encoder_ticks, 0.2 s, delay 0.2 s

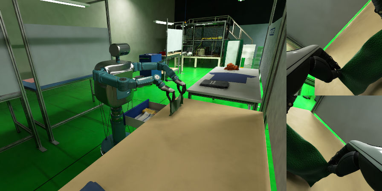R joints 91 4 -82 68 36 -69 66, 674 26 950, 21 1 -98, 98 7 21, 0, tips 15 37 125, 22 50 125, 7 52 126. L joints 101 44 -97 89 51 -50 58, 675 230 955, 21 -2 -98, -98 7 -21, 0, tips 15 -35 124, 21 -48 125, 4 -45 124. Torso joints 254. Base. Camera 1232 -1056 1435, -59 74 -34, 79 61 -3
3084,2096,1110,2823,2453,1258,2801,0,15,37,125,22,50,125,7,52,126,3200,2551,940,3063,2630,1479,2704,0,15,-35,124,21,-48,125,4,-45,124,254,0,0,2048

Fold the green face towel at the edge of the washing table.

3082,2211,1119,2900,2417,1308,2790,0,20,76,103,17,24,111,5,38,118,3196,2445,950,3017,2540,1462,2797,0,20,-72,105,17,-22,110,5,-34,117,255,0,0,2048
